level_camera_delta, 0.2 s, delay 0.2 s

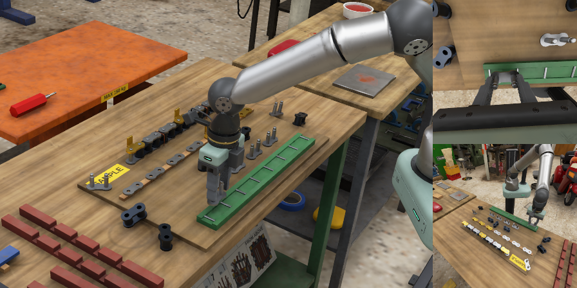R 67 807 1147, 0 100 0, 52 0 86, 41. Camera 887, 4 52 85, 100 -8 0

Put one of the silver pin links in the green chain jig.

R505520493500505500490
